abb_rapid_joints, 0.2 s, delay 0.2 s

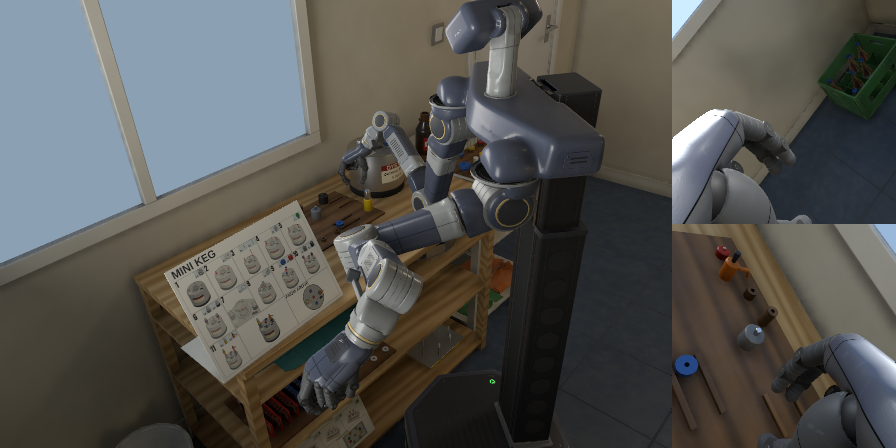R joints 65 23 -1 102 28 -98 -39, 340 -525 138, 0 -1 -100, 97 -25 0, 36, tips 16 22 124, 24 72 125, 6 73 125, -10 40 66, -22 39 59. L joints 3 73 69 97 -39 -99 -64, 445 502 258, 0 0 -100, -95 -33 0, 45, tips 15 -17 124, 24 -76 126, 7 -77 125, -10 -40 66, -21 -39 60. Torso joints 601. Base. Camera 406 1125 979, 1 -85 -52, -100 4 -8
T_ROB_R: MoveAbsJ [64.8,22.9,-0.7,102.0,27.8,-97.6,-39.2], vmax, fine, tool0;
T_ROB_R: g_MoveTo 35.8;
T_ROB_R: Set_thumb [15.5,21.6,124.3];
T_ROB_R: Set_index [23.6,72.3,125.5];
T_ROB_R: Set_middle [6.2,72.6,125.4];
T_ROB_R: Set_ring [-9.8,40.1,65.8];
T_ROB_R: Set_little [-21.5,38.8,59.2];
T_ROB_L: MoveAbsJ [2.8,73.2,68.9,96.7,-38.6,-98.7,-64.4], vmax, fine, tool0;
T_ROB_L: g_MoveTo 44.6;
T_ROB_L: Set_thumb [15.0,-16.8,124.1];
T_ROB_L: Set_index [23.8,-76.2,125.5];
T_ROB_L: Set_middle [6.6,-76.6,125.4];
T_ROB_L: Set_ring [-9.9,-40.4,66.1];
T_ROB_L: Set_little [-21.0,-39.5,59.6];
Set_torso [600.7];
Set_base [0.0,0.0,0.0];

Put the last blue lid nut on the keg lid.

T_ROB_R: MoveAbsJ [64.0,23.1,-2.6,96.6,34.4,-99.0,-52.1], vmax, fine, tool0;
T_ROB_R: g_MoveTo 35.7;
T_ROB_R: Set_thumb [15.4,21.2,124.3];
T_ROB_R: Set_index [23.7,72.5,125.7];
T_ROB_R: Set_middle [6.2,73.0,125.4];
T_ROB_R: Set_ring [-9.9,40.2,65.7];
T_ROB_R: Set_little [-21.0,38.7,58.5];
T_ROB_L: g_MoveTo 44.4;
T_ROB_L: Set_thumb [15.1,-16.8,124.1];
T_ROB_L: Set_index [23.8,-75.9,125.5];
T_ROB_L: Set_ring [-10.0,-40.5,65.3];
T_ROB_L: Set_little [-20.7,-39.5,59.7];
